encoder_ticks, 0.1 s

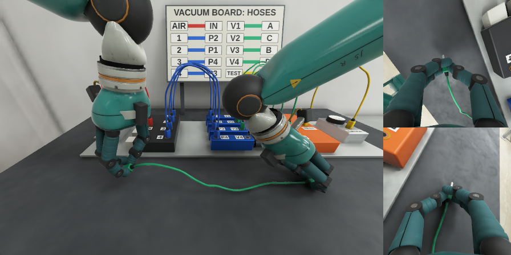R joints 93 37 -109 96 -98 98 54, 403 -249 17, -5 -70 -71, -89 -30 36, 0, tips 0 -6 142, 12 -1 142, -12 14 146. L joints 100 45 -100 108 -89 75 51, 400 125 61, 0 19 -98, 86 -50 -10, 0, tips 0 7 144, 12 1 143, -12 -14 147. Torso joints 484. Base. Head 0 29. Camera 199 0 247, 88 0 -48, 0 -100 0
3101,2466,809,3140,929,3161,2662,0,0,-6,142,12,-1,142,-12,14,146,3185,2562,909,3275,1030,2897,2633,0,0,7,144,12,1,143,-12,-14,147,484,0,0,2048,2049,2374

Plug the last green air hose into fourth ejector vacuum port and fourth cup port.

3100,2468,809,3142,928,3159,2662,0,0,18,127,12,-16,133,-12,-13,134,3186,2563,910,3276,1030,2897,2633,0,0,-5,138,12,4,141,-12,3,140,484,0,0,2048,2049,2374
